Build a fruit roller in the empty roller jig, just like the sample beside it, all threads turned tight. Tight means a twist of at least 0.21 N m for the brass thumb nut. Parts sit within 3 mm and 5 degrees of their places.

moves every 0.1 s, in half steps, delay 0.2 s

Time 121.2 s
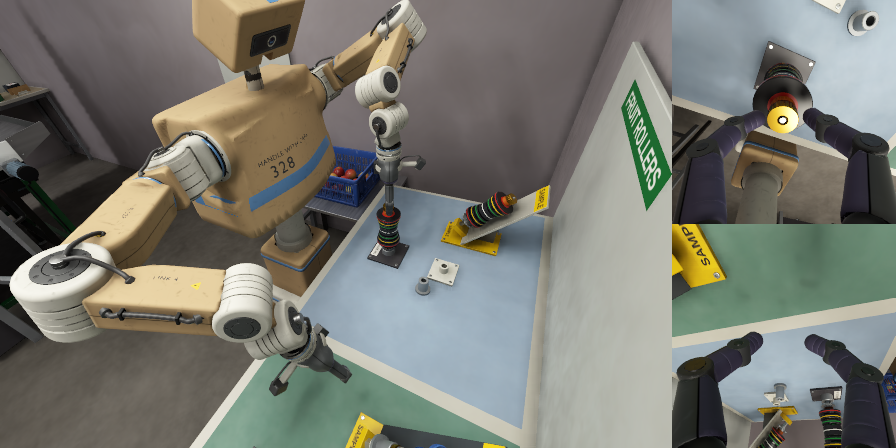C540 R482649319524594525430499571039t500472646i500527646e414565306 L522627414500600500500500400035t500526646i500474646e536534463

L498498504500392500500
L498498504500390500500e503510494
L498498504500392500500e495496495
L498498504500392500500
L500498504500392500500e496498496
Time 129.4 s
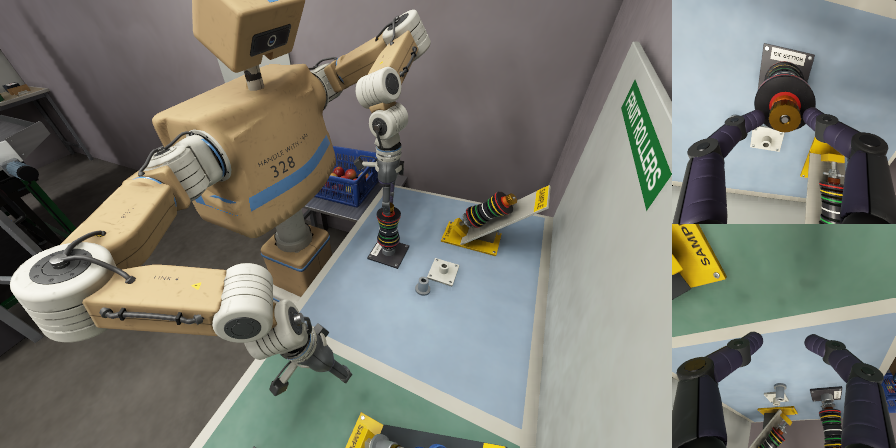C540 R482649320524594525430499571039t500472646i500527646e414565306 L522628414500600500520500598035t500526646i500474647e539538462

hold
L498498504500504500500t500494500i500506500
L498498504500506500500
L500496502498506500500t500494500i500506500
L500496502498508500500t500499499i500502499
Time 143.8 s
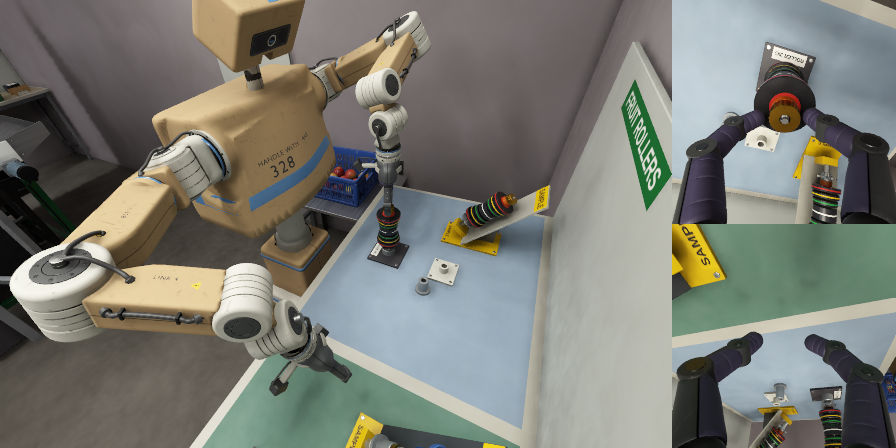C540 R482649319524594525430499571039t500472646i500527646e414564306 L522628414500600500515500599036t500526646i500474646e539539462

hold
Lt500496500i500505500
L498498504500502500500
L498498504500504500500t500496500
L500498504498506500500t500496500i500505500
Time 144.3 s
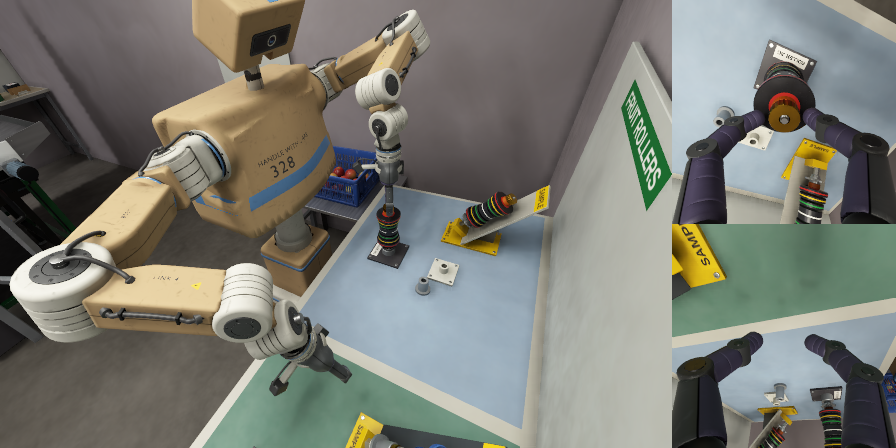C540 R482649319524594525430499571039t500472646i500527646e414564306 L522628414500600500509500600034t500525646i500475646e538539462

L500498504498510500500t500500501i500501500
L500498502500526500500t500493498i500512496
L498498502500548500500t500484494i500524490
L498498504500578500500t500478490i500531485e488484497
L500498504500602500500t500482492i500526489
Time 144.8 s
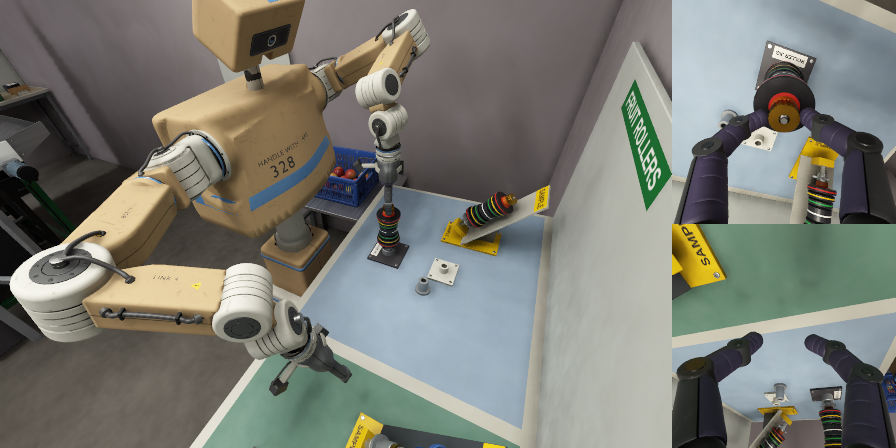C540 R482649320524594525430499571039t500472646i500527646e414564306 L523628414500600500520500598027t500522646i500479647e538538462

L500498504500612500500t500484494i500523491
L498496504500616500500t500482493i500526489e484482496
L498496504500616500500t500480492i500529487
L500496504500616500500t500479491i500530486
L500498504500616500500e481482494
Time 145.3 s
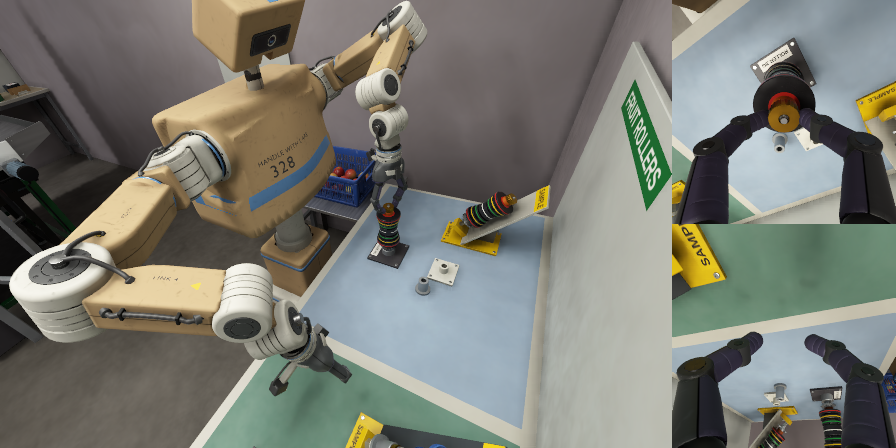C540 R482649319524594525430499571039t500472646i500527646e414565306 L522628414500600500584500554024t500521645i500480646e536534462

L500498504500618498500
L500496504500614498500
L500496504500614500500
L500496504500616500500
L500498504498616500500e479482493
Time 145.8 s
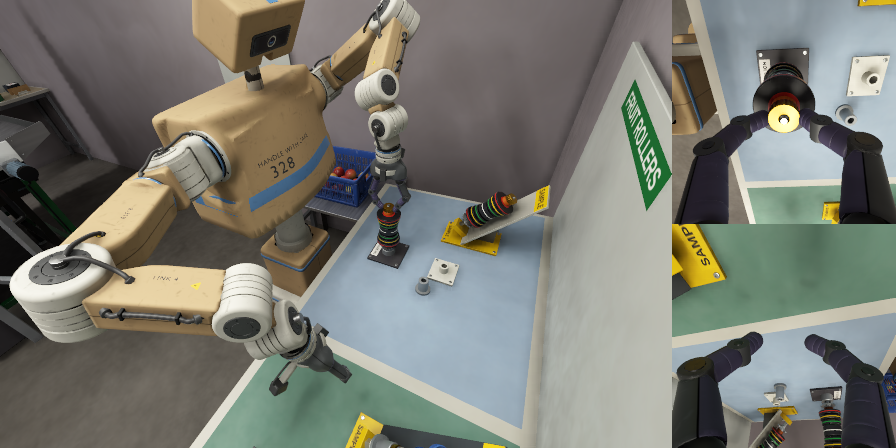C540 R482649319524594525430499571039t500472646i500527646e414565306 L522629414500600500581500441024t500520645i500480646e531529462

L500498502498616500500
L500496502500616500500
L500496502500616500500e489494495
L500498502498618500500
L500498504498616500500e498500498
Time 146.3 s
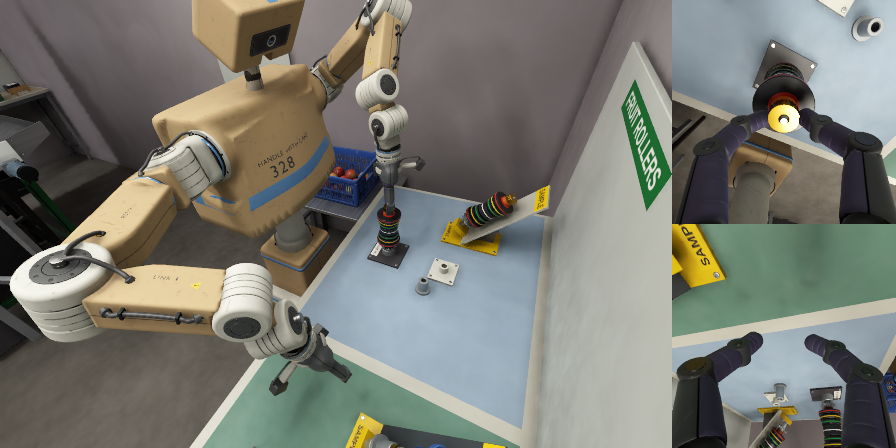C540 R482649320524594525430499571039t500472646i500527646e414565306 L522629414500600500487500401024t500520645i500480646e526524461

L500496504500616500500e500502498
L500496502500614500500e504506498
L498498502500616500500e502504498
L498498502500616500500e502504498
L498496504500612500500
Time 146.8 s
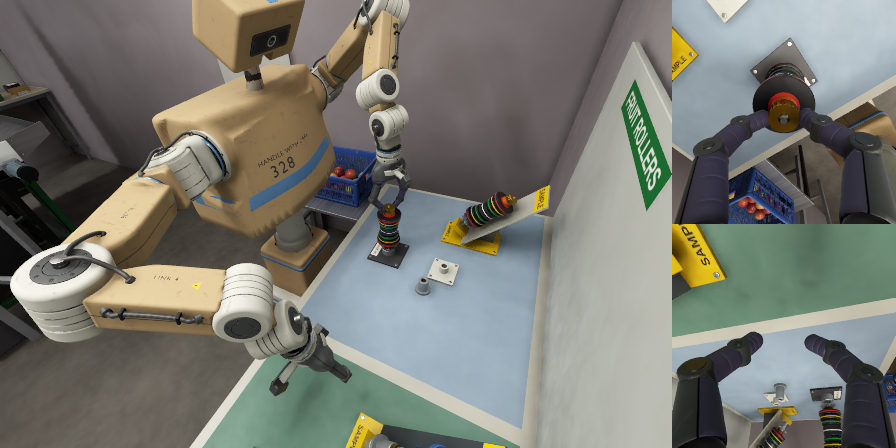C540 R482649320524594525430499571039t500472646i500527646e414565306 L523629414500600500410500456024t500520645i500480646e525524461

L500496504500588500500
L500498504500564500500
L498496502500534500500t500482492i500527488
Lt500488496i500518494
Lt500491497i500514496
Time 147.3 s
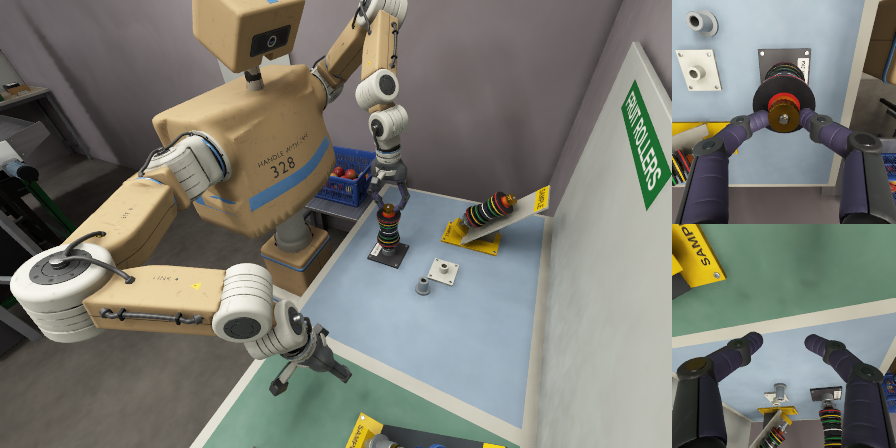C540 R482649319524594525430499571039t500472646i500527646e414565306 L522629414500600500414500551024t500520645i500480646e523523460

hold
L500498504
hold
Lt500495499i500507498
L498498504498498500500t500499500i500500501
L498498504498482500500t500502500i500498500
L500498504500460500500t500504500i500496500
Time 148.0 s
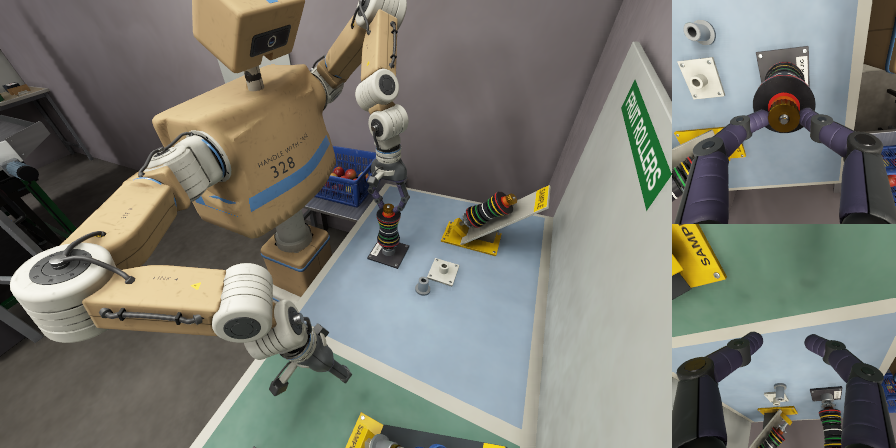C540 R482649319524594525430499571039t500472646i500527646e414565306 L522629414501600500417500555025t500521646i500480647e523523460

L500498502500434500500
L500498502500410500500i500497500
L500498504500394500500t500501500
L498498504498388500500t500501500
L498498504498390500500
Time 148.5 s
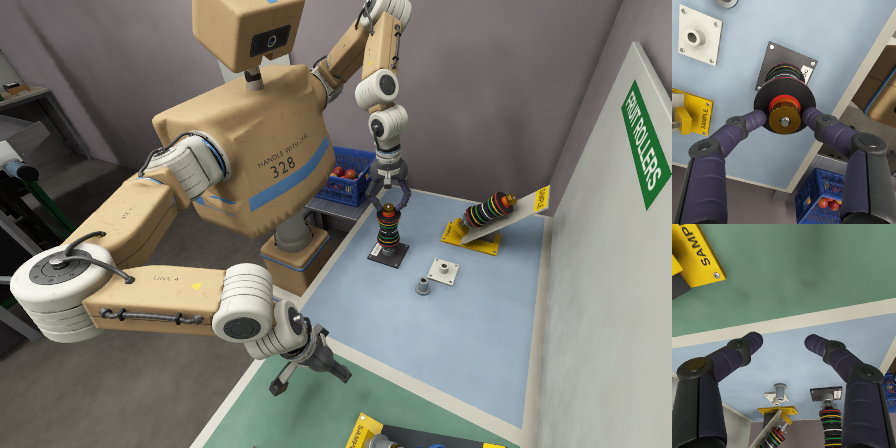C540 R482649319524594525430499571039t500472646i500527646e414565306 L522629414500600500400500501034t500525646i500475647e526524461

L500496504500390500500e514514500
L500496502500390500500
L498498502500388500500
L498498504500390500500
L498498504498390500500
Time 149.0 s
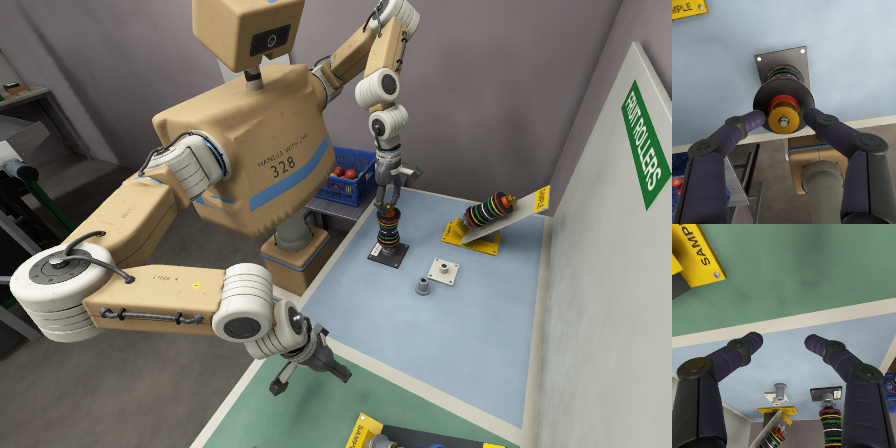C540 R482649319524594525430499571039t500472646i500527646e414565306 L522628414500600500448500415035t500526646i500475647e531529462

L500498504498392500500e510516499
L500498504500388500500
L498498504500390500500
L498498504500388500500
L500498502500392500500
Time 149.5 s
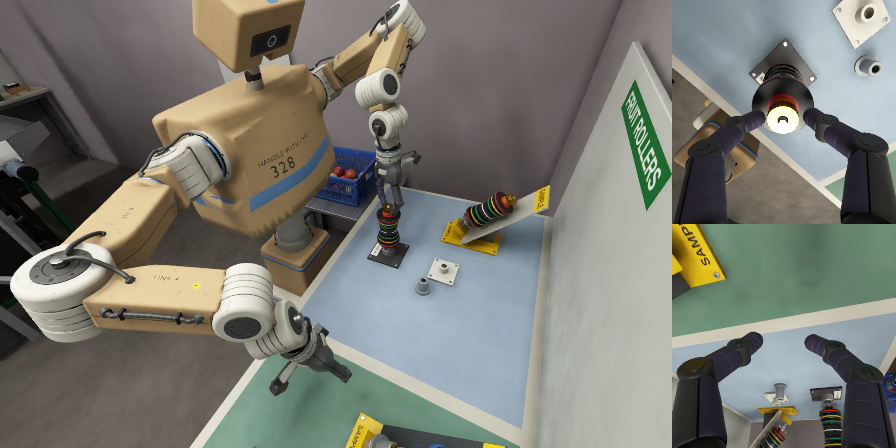C540 R482649319524594525430499571039t500472646i500527646e414565306 L522628414500600500547500412035t500526646i500475647e535533462

L500498504500390500500e508516497
L500498504500388500500
L498496504500388500500
L498498504500390500500e500506496
L500498502498390500500e498498498
